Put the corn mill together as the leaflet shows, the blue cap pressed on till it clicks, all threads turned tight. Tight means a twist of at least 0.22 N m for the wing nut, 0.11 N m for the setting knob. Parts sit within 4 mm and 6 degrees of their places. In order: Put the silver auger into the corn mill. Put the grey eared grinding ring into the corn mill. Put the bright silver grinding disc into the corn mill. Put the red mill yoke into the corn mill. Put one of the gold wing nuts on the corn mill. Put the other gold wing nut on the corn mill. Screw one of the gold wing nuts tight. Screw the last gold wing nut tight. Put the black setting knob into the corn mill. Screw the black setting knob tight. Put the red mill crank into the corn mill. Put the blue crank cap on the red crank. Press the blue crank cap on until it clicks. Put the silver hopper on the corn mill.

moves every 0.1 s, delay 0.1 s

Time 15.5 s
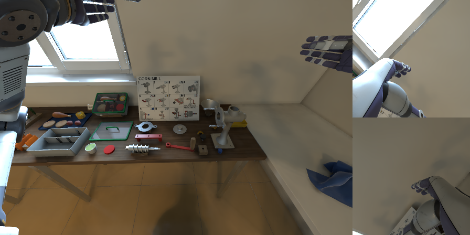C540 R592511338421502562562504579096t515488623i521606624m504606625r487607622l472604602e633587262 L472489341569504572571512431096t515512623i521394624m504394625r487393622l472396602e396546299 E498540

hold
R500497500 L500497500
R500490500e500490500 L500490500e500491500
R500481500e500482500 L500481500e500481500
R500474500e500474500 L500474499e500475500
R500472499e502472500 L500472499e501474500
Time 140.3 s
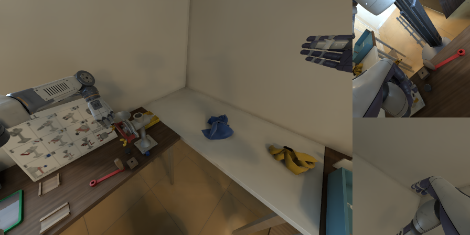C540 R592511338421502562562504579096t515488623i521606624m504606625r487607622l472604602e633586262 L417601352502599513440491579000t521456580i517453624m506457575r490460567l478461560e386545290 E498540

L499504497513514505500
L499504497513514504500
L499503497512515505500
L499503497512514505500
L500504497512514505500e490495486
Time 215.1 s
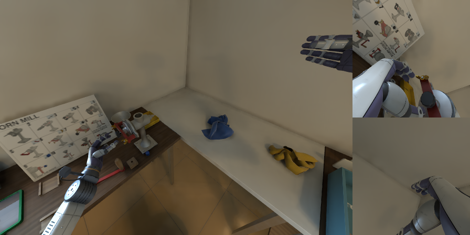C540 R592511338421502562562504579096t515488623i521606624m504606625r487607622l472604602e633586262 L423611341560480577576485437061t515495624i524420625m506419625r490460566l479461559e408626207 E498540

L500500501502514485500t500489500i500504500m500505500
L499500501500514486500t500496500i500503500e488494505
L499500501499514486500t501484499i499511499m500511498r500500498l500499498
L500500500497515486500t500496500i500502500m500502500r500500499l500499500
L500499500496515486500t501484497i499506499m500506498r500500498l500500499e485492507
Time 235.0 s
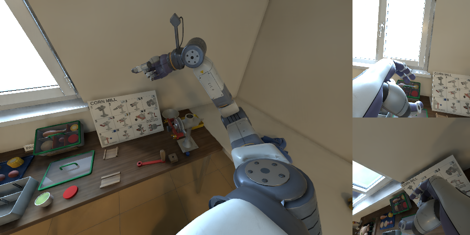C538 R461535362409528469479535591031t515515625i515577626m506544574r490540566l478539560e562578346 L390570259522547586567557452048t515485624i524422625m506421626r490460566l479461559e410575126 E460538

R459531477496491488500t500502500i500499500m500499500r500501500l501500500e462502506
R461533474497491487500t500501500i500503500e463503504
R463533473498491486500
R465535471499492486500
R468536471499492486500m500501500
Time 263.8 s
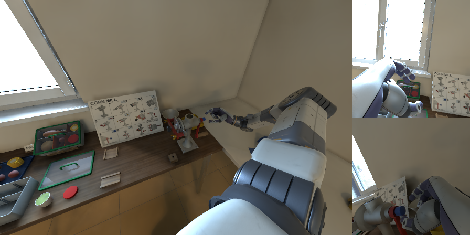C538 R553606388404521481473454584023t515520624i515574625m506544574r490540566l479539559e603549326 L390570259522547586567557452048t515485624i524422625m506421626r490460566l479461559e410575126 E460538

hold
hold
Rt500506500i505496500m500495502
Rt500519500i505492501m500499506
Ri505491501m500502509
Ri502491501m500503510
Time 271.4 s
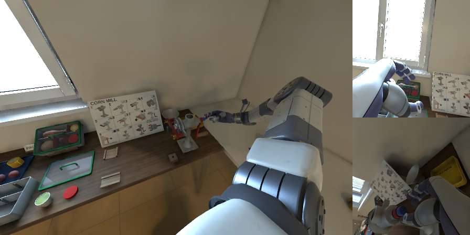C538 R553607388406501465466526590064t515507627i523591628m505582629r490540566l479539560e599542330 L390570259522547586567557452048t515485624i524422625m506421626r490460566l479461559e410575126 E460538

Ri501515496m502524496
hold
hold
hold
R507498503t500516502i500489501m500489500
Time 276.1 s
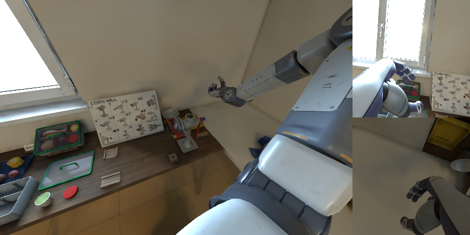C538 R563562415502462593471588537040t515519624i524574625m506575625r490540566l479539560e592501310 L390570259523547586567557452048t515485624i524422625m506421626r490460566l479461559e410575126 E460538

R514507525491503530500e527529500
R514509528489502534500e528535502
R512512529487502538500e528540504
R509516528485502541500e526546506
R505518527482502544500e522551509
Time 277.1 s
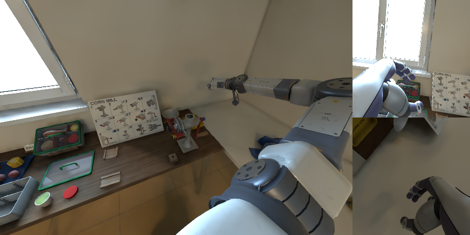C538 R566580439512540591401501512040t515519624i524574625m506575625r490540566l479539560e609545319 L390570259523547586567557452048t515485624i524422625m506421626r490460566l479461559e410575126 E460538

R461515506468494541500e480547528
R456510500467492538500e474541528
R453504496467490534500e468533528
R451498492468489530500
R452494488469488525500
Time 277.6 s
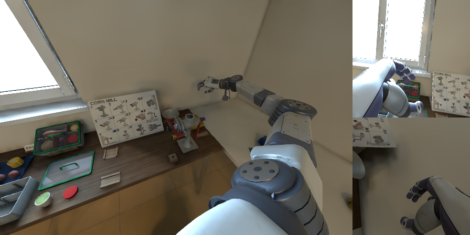C538 R544586439462575555417446517040t515519624i524574625m506575625r490540566l479539560e595564333 L390570259522547586567557452048t515485624i524422625m506421626r490460566l479461559e410575126 E460538

R456492486471487521500
R460489485473487517500
R465488485476488514500
R471487486480489510500
R478489488484491507500
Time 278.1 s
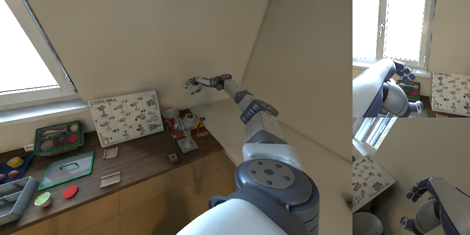C538 R523581431432572508432433530040t515519624i524574625m506575625r490540566l479539560e579567343 L390570259522547586567557452048t515485624i524422625m506421626r490460566l479461559e410575126 E460538

R483491490489493505500
R490494493493496503500
hold
hold
R500500500500500500500
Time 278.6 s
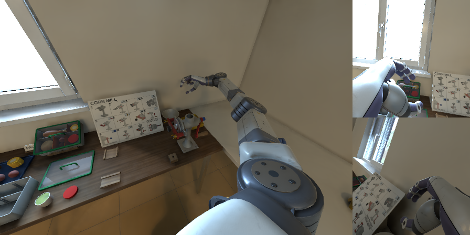C538 R517578426427568492434433534040t515519624i524574625m506575625r490540566l479539560e575567345 L390570259522547586567557452048t515485624i524422625m506421626r490460566l479461559e410575126 E460538

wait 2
R500501500 L500501500
R500504500e498505500 L500504500e500504500
R500510500e498511500 L500509500e500510500
R500517500e499517500 L500516500e500516500
R500522501e500520500 L500522500e500521500
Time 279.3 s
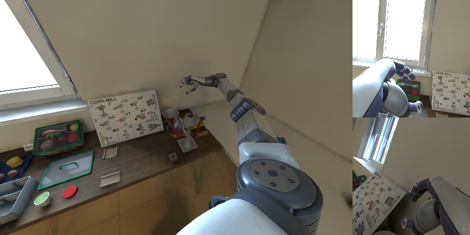C538 R516579426427568492434433534040t515519624i524574625m506575625r490540566l479539560e574568345 L390570259522547586567557452048t515485624i524422625m506421626r490460566l479461559e410576126 E460538

R500527500e499524500 L500527500e501525500
R500525500e499523500 L500525500e501524500
R500521500e500520500 L500520500e500521500
R500521500e500520500 L500521500e499520500
R500521500e500522500 L500522500e499521500
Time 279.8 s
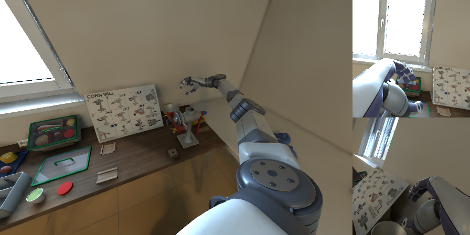C538 R517580426427568492434433534040t515519624i524574625m506575625r490540566l479539560e574568345 L390571259522546586567557452048t515485624i524422625m506421626r490460566l479461559e411576126 E460538

R500522500e500523500 L500522500e500522500
R500522500e499522500 L500522500e500522500
R500522500e500521500 L500522500e500522500
R500520500e500521500 L500520500e499521500
R500522500e500522500 L500522500e499522500
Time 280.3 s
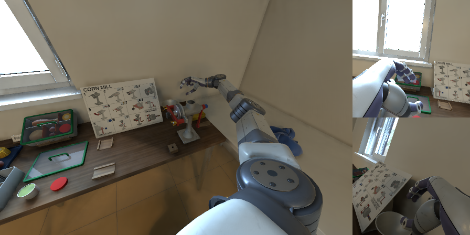C538 R517580426427568492434433534040t515519624i524574625m506575625r490540566l479539560e574568345 L390571259522546586567557452048t515485624i524422625m506421626r490460566l479461559e411576126 E460538

R500523500e500523500 L500523500e500523500
R500522500e500522500 L500522500e500523500
R500521500e500522500 L500521500e500522500
R500521500e500521500 L500521500e499521500
R500523500e499523500 L500523500e499523500
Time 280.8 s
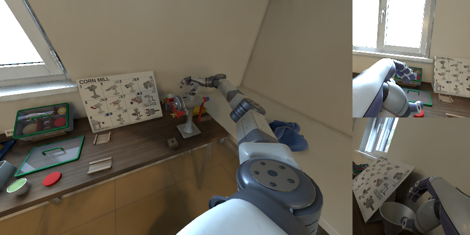C538 R516580426427568492434433534040t515519624i524574625m506575625r490540566l479539560e574568345 L390571259522546586567557452048t515485624i524422625m506421626r490460566l479461559e411576126 E460538

R500522500e500523500 L500522500e499523500
R500518500e500522500 L500518500e499522500
R500512500e500515500 L500512500e498515500
hold
hold
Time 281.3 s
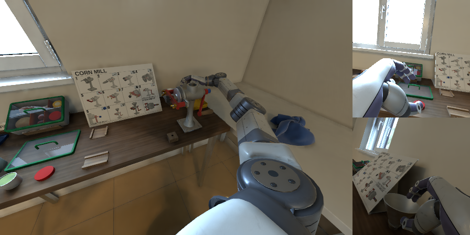C538 R516578426427568492434433534040t515519624i524574625m506575625r490540566l479539560e574567345 L390569259523547586567557452048t515485624i524422625m506421626r490460566l479461559e410575126 E460538

hold
L500501500
hold
hold
R497505500
R493510499
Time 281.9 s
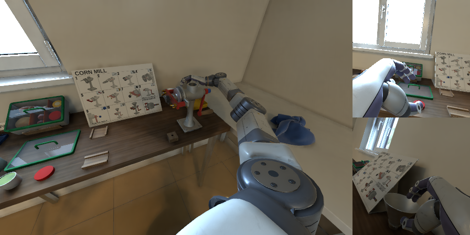C538 R516578426427568492434433534040t515519624i524574625m506575625r490540566l479539560e574567345 L390570259522547586567557452048t515485624i524422625m506421626r490460566l479461559e410575126 E460538

R489515499
R487517499
R487517500
R486515499
R487513499
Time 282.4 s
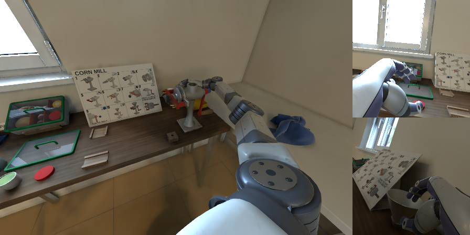C538 R511585426427568492434433534040t515519624i524574625m506575625r490540566l479539560e573571345 L390570259522547586567557452048t515485624i524422625m506421626r490460566l479461559e410575126 E460538

R487512498
R490510499
R492508499
hold
hold
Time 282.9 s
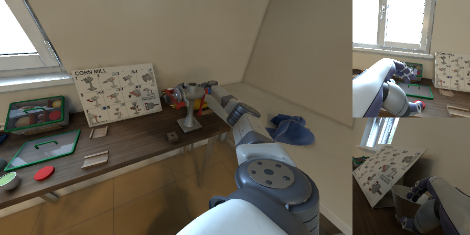C538 R506590426427568492434433534040t515519624i524574625m506575625r490540566l479539560e572573345 L390570259522547586567557452048t515485624i524422625m506421626r490460566l479461559e410575126 E460538

R500500500
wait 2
Rt500505500i500496500m500495500
hold
Rt500505500i500496500m500495500
Rt500504500i500496500m500495500
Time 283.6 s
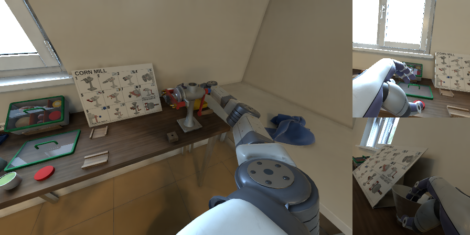C538 R506590426427568492434433534031t515524624i524570625m506570625r490540566l479539560e571573345 L390570259522547586567557452048t515485624i524422625m506421626r490460566l479461559e410575126 E460538

Ri500496500m500495500
Rt500503500i500496500m500495500
Rt500503500i500496500m500495500
Rt500504500i500496500m500495500
Rt500504500i500496500m500495500
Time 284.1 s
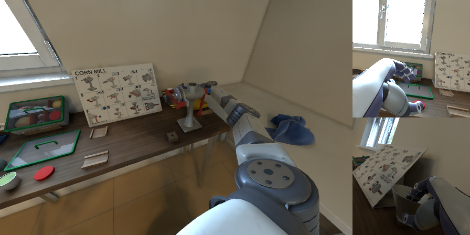C538 R506590426427568492434433534019t515529624i524563625m506562625r490540566l479539560e571573345 L390570259522547586567557452048t515485624i524422625m506421626r490460566l479461559e410575126 E460538

Rt500504500i500496500m500495500
Rt500504500i500496500m500495500
Rt500504500i500496500m500495500
Rt500504500i500496500m500495500
Rt500504500i500496500m500495500
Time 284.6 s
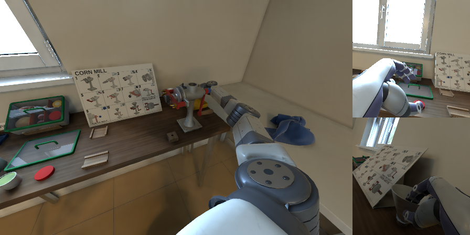C538 R506590426427568492434433534006t515535624i524557625m506554626r490540566l479539560e571573345 L390570259522547586567557452048t515485624i524422625m506421626r490460566l479461559e410575126 E460538

Rt500504500i500495500
Rt500504500i500495500m500499499
Rt500501500i500499500m500498499
Rt501517493i498493497m499490495r500500498l500500498
Rt504533483i496486492m498483490r500500497
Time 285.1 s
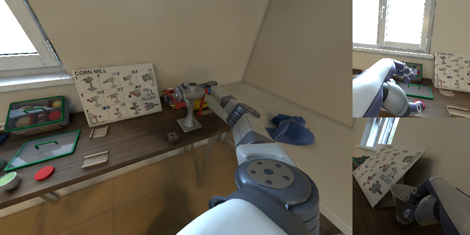C538 R506590426427568492434433534000t515538624i524553625m507552625r490540566l479539559e571573345 L390570259522547586567557452048t515485624i524422625m506421626r490460566l479461559e410575126 E460538

Rt506541474i495480489m497479486l501500497
R500496500t506540475m497479486r500500497
R500490500t506539476m497478486r500500497l501501497
R501482499r500500497
R502474498499500501500i495479489r500500497l500500498
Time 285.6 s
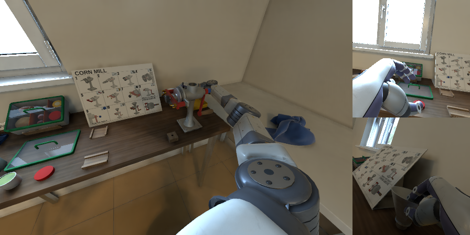C538 R506587425427568492434433534000t516541623i523554625m507551625r490540561l479540555e572572345 L390570259522547586567557452048t515485624i524422625m506421626r490460566l479461559e410575126 E460538

R510470491497500504500t505538477r500500497l500500498
R522469480493500508500
R531468472492501510500r499501498l500501498
R532464469492502510500
R528459469494502509500
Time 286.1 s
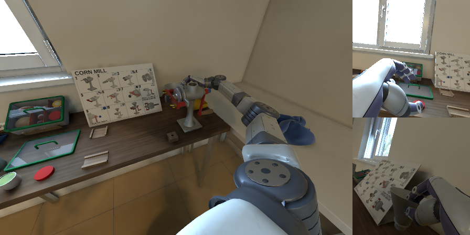C538 R515571416420558487442430542000t516540623i525553625m507551626r490541557l479541552e589567337 L390570259523547586567557452048t515485624i524422625m506421626r490460566l479461559e410575126 E460538

R523455470495502507500m497478485r500501499l500501499
R520452471497501505500
R518452471499501504500
R516452470501501502500r500501499
R514453468503501500500
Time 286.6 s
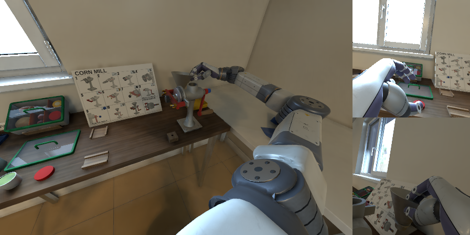C538 R525548401415551487449428546000t516540623i525553625m506551626r490542556l478542551e606552323 L390570259523547586567557452048t515485624i524422625m506421626r490460566l479461559e410575126 E460538

R513453466504501497500
R513454463505500496500
R512457459506499494500
R511461456506497493500e514474466
R510469456507497492500e512479468
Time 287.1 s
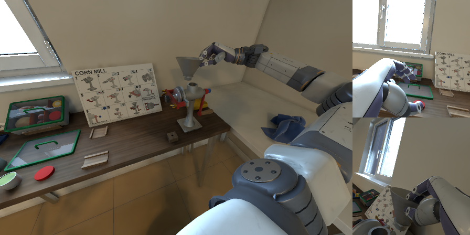C538 R531527382420559491443428540000t516540623i525553625m506551626r490542556l478542551e615535307 L390570259522547586567557452048t515485624i524422625m506421626r490460566l479461559e410575126 E460538

R509482459506496492500
R507496470504497494500
R504507485502498497500
R501510496
hold
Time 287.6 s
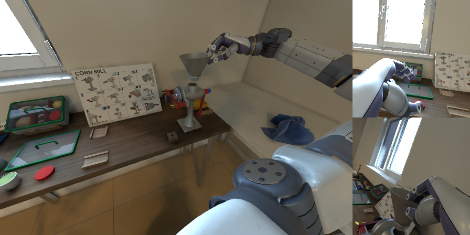C538 R534525370426567493435431533000t516540623i525553625m506551626r490542556l478542551e619531297 L390570259522546586567557452048t515485624i524422625m506421626r490460566l479461559e410575126 E460538

R500502501
hold
hold
R499504501501500502500
R499508503501500504500
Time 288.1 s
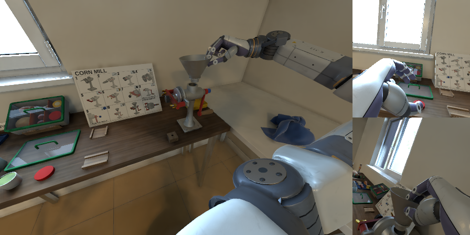C538 R534526370425566493436431532000t516541623i525553625m506551626r490542556l478542551e619532297 L390570259522547586567557452048t515485624i524422625m506421626r490460566l479461559e410575126 E460538

R499511503501500505500
R500510503502500505500
R499507501
Rt504538478r500501500
R500503500
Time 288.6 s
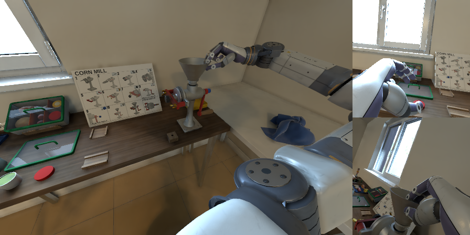C538 R534530371421562494440426531000t516540623i525553625m506551626r490543556l478542551e620535297 L390570259522547586567557452048t515485624i524422625m506421626r490460566l479461559e410575126 E460538

R501505500
R501507500
R500507500
R500507500
R500507500
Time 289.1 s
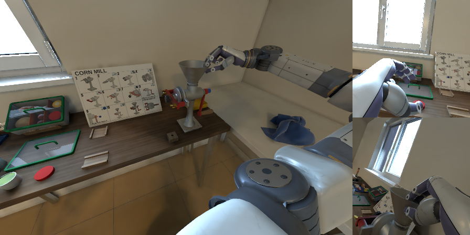C538 R534533371421562494440426531000t516540623i524553625m506551626r490543556l478542551e620536297 L390570259522547586567557452048t515485624i524422625m506421626r490460566l479461559e410575126 E460538

R500506500
R500505500
hold
hold
hold
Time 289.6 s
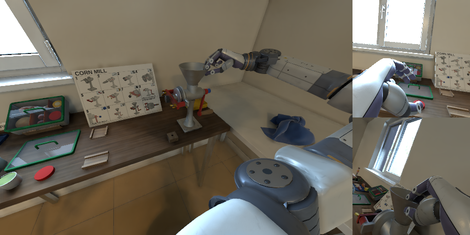C538 R534535371421561494440426531000t516540623i523554625m506552626r490543556l478542551e620536297 L390570259522546586567557452048t515485624i524422625m506421626r490460566l479461559e410575126 E460538

R499502500t502529485i495484492m498482489
Rt500511496i498494498m499494497
Rt500499500i501501500m500501500
Rt500497500i501503500m500503500
Rt500495500i501504499m500504499
Rt499482500i501516499m500519499r500498503l501498502
Rt499481501i499521500m500522499r500499503l501497503
Rt499487501i499514501m500515500r500498506l500498505
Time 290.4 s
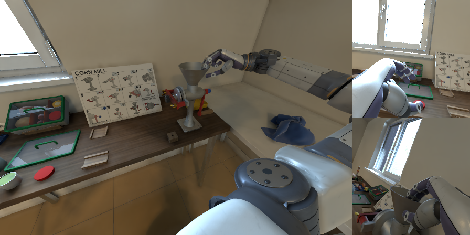C538 R534535371421562494440426531031t515524624i525570625m506570625r490542558l479540553e620536297 L390570259522547586567557452048t515485624i524422625m506421626r490460566l479461559e410575126 E460538

Ri499504501m500504500r500499504
Rl500499503
Rr500500502l501500502
Rl501500502
R501499500r500500502
R505495501r500500502l500500501
R509489502
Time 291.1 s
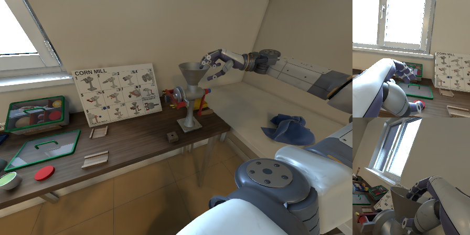C538 R534535371421562494440426531040t515519625i524574626m506574625r490541564l479539559e620536297 L390570259522547586567557452048t515485624i524422625m506421626r490460566l479461559e410575126 E460538

R514484503
R518480502
R524479497l500500501
R528479490e504497486
R535479481
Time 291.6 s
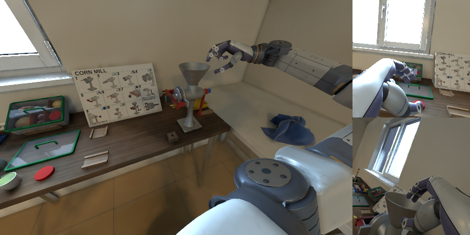C538 R543526371421562494440426531040t515519625i524574626m506574625r490541565l479539560e621534294 L390570259523547586567557452048t515485624i524422625m506421626r490460566l479461559e410575126 E460538

R537480475
R533484476
R524489482
R513495491
hold
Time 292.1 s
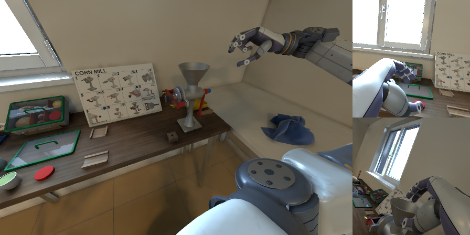C538 R558518361421561495440426531040t515519625i524574626m506574625r490541566l479539560e623532283 L390570259523546586567557452048t515485624i524422625m506421626r490460566l479461559e410575126 E460538

R500500500
hold
hold
hold
hold
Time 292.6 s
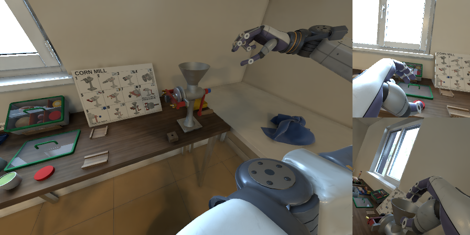C538 R558518361421562494440426531040t515519625i524574626m506574625r490541566l478539560e623532283 L390570259522547586567557452048t515485624i524422625m506421626r490460566l479461559e410575126 E460538

hold
hold
hold
hold
hold
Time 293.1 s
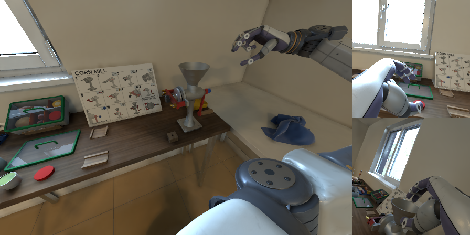C538 R558518361421562494440426531040t515519625i524574626m506574625r490541566l478539560e623532283 L390570259522547586567557452048t515485624i524422625m506421626r490460566l479461559e410575126 E460538

done
